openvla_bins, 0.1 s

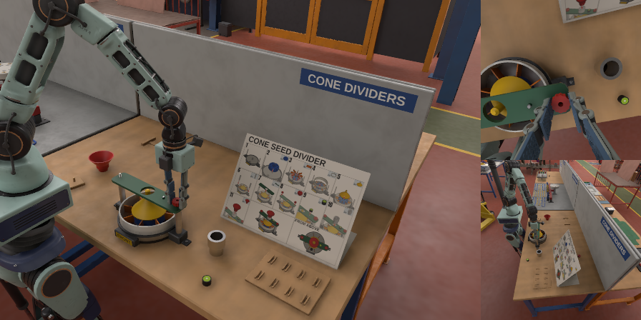R -187 116 1157, -5 86 52, 86 29 -41, 30. Base. Camera 1714, 5 -86 -52

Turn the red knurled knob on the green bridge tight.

128 128 128 125 164 149 37 128 128 128
